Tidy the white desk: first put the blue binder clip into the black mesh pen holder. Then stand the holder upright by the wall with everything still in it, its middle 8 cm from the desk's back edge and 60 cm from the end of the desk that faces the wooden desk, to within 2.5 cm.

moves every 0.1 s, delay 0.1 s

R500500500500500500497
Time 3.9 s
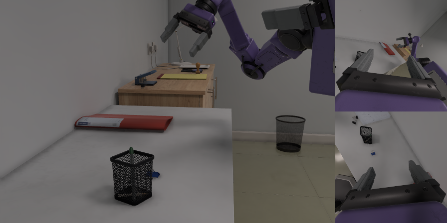C513 R504516532442573464421462549094e577535595 L546493407447507585575458551094e656468369

R498508495499499499500
R496519488497498498494
R492535478495496496500
R489547471493494494494
R487555466492493493500
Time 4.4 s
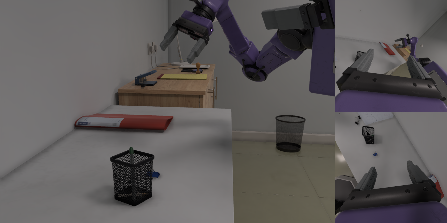C513 R503523528446574460419466548079e578537594 L546493407447507585575458551094e656468369

R487558463491492493494
R487559462491492493500
R487559462491492493495
R487560462491493493500
R487560463491493493494e490507493
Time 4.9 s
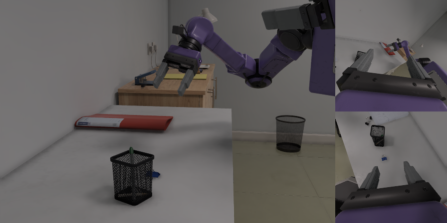C513 R497547512459573446411480541068e578543591 L546493407447507585575458551094e656468369

R487560463491493493500
R487559463491493494496e481502493
R488556465492493494500e479502492
R489552468492493494500
R491542475494495495500
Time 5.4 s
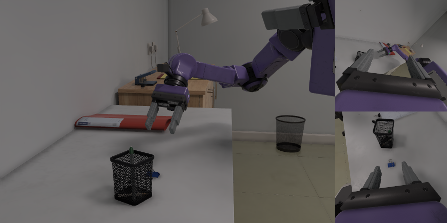C513 R492571497472569434406494533058e572545587 L546493407447507584575458551094e656468369

R493531481495496497500
R495519489
R498509494498499499497
R499503498499500500497
hold
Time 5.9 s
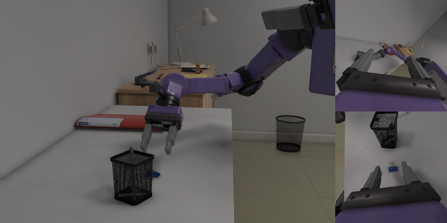C513 R490582491478567429404500529055e567548583 L546493407447507585575458551094e656468369

hold
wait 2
R498509495
R497518490
R495526486e490505491
R495528485e488502492
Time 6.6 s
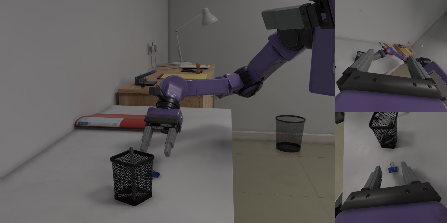C513 R489584489478566429404500529055e566549582 L546493407447507585575458551094e656468369

R495525486e489501492
R496520489e492503492
R498512493e496503494
R499506497e498503497
Re500501499
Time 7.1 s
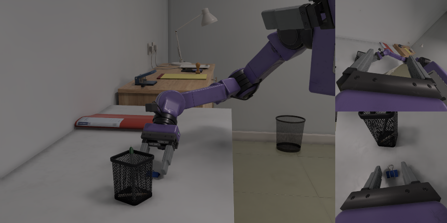C513 R487594484478567429404500529055e562550578 L546493407447507585575458551094e656468369

R500500500500500500467
hold
hold
hold
hold
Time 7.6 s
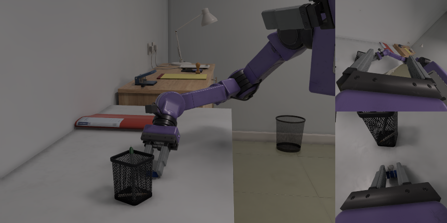C513 R487594484478567429404500529031e562550578 L546493407447507585575458551094e656468369

hold
Re502503498
Re505509494
Re509515490
R499493499
R499479497e495495502
R498466494501501499500
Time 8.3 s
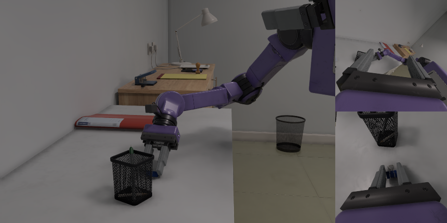C513 R487593484478566429404500529031e564554576 L546493407447507585575458551094e656468369

R497460491502502499500
R496459489502502499500e470462514
R495461494503503499500e462434524
R488469516503506500500e463400534
R487476522503506500500e464379525
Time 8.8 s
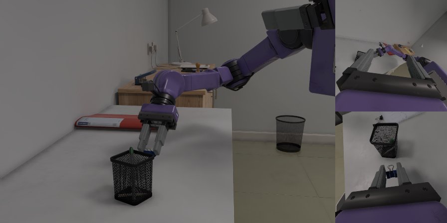C513 R485577481476569431405500532031e555542581 L546493407447507585575458551094e656468369

R496484498501501499500e457376497 Le499500500
R507488472500497498500e457407476
R510492465
R506492478500499499500
R501490492
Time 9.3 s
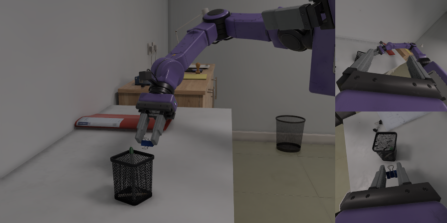C513 R485571478476570433406501534031e540500581 L546493407447507585575458551094e656468369

R499488498501501500500
R499489498501501499500
R498489496
R498490495501501499500
R498490496
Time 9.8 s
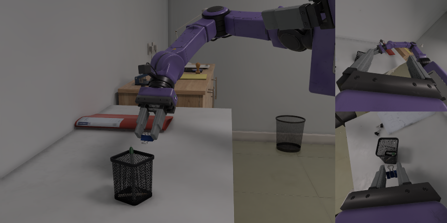C513 R485567476476571434406501535031e539498580 L546493407447507585575458551094e656468369

R497486493502503499500
R493476483506507497500
R488470471511511495500
R485475462514515493500
R485488457515516493500
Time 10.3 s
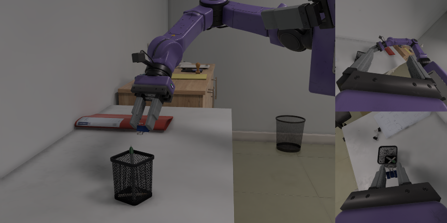C513 R482559470474577442410502543031e535489573 L546493408447507585575458551094e656468369

R485503457514515493500
R486511459511512495500
R490515467
R493513477503504499500
R496508488
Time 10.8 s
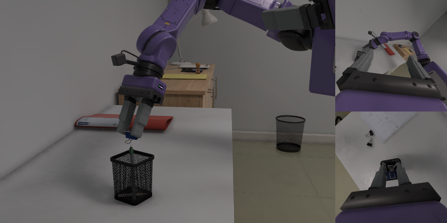C513 R476561454472587460419500558031e527475544 L546493407447507585575458551094e656468369

R498504496
hold
hold
hold
R500509500
R500518500500499500500
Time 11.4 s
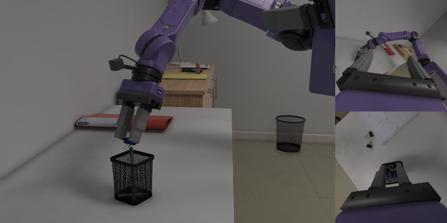C513 R476562452472588461419500559031e526476540 L546493407447507585575458551094e656468369

R500525500
R500527500
R500526500
R501522501
R500515501
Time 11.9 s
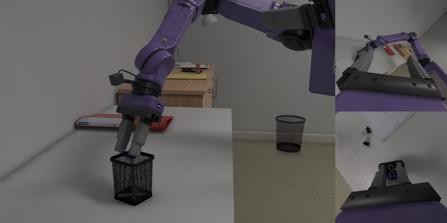C513 R476571452472588461419500558031e524480537 L546493407447507585575458551094e656468369

hold
hold
hold
hold
R501500500500500500510
R501500500500500500505
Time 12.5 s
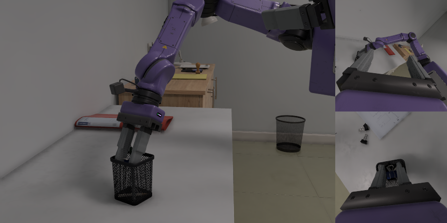C513 R476575452472588461419500558031e523481536 L546493407447507585575458551094e656468369

hold
hold
R500493500499500500500
R499481500498500501500
R499473501495500504500
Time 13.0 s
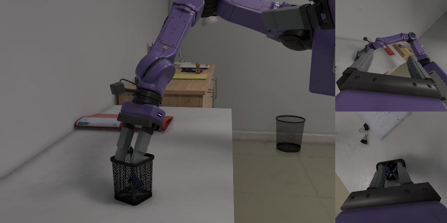C513 R476575452472588461419500558036e523481537 L546493407447507585575458551094e656468369

R501473503490500508500
R503480505486500511540
R505488506484500512540
R507495505483499511540
R507498504484499510500
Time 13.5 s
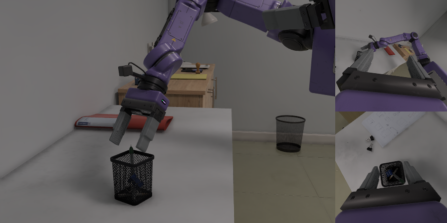C513 R476565453463578449419499559076e526478545 L546493407447507585575458550094e656468369

R505498504487499509500
R502497504490500507500
R501498503494500505500
R500499502496500503500
hold
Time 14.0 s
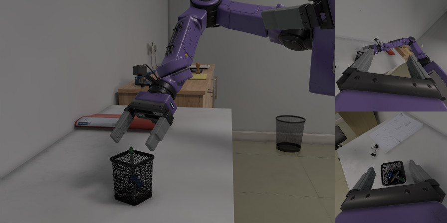C513 R478565455455563437419500558093e527490559 L546493407447507585575458551094e656468369

hold
R500500500500500500500
hold
hold
R498511496
R495522492
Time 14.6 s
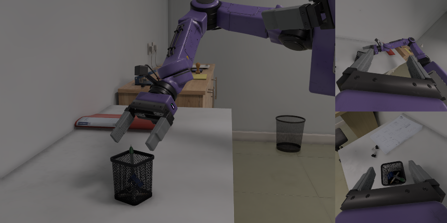C513 R478565455455562436418500558093e527492560 L546493407447507585575458551094e656468369

R493532489
R491534488
R492531490
R494525492
R496516495
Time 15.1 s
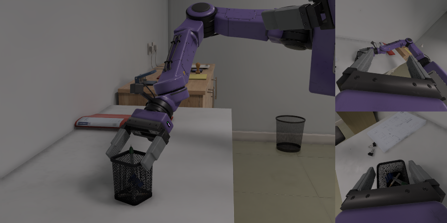C513 R475576451455562436418500558093e524498554 L546493407447507585575458551094e656468369

hold
hold
R500500500500500500469
hold
hold
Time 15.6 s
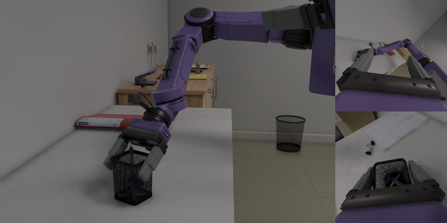C513 R474580450455562436418500558093e523501552 L546493407447507585575458551094e656468369

R500500500
hold
hold
R495490505500502500500
R488480511500504500500
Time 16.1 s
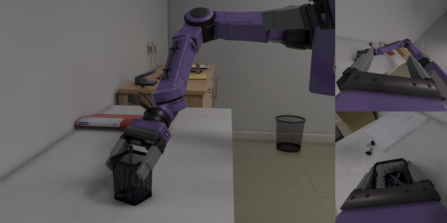C513 R474580450455562436418500558081e523501552 L546493407447507585575458551094e656468369

R476472522500508500500
R466471532500511500500
R456479541500515500500
R450488546500518500500
R446496548500519500500
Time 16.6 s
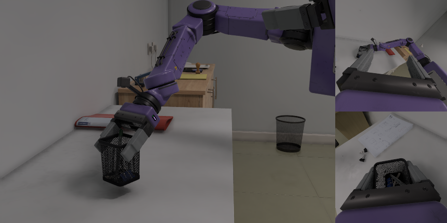C513 R464571459448562441425500567081e525495556 L546493407447507585575458550094e656468369

R446499549500520500500
R446499550500520500500
R447499551501520500500
R447499551501520501500
R448500551501520501500
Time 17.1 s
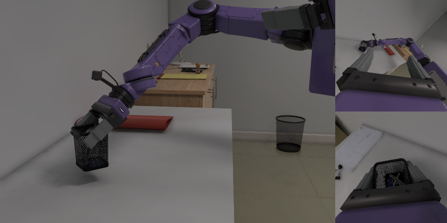C513 R442570479434562458446501584081e525495558 L546493407447507585575458551094e656468369

R448500550500520501500
R448500550500519500500
R449501549500518500500
R452504546500517500500
R459508540500514501500
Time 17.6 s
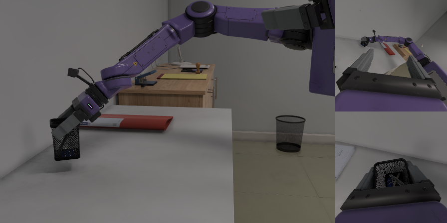C513 R420570499425562477471501596081e523496552 L546493407447507585575458551094e656468369

R466510532500510501500
R475510523501506501500
R483508515501504500500
R491505508
R496503503500501500500
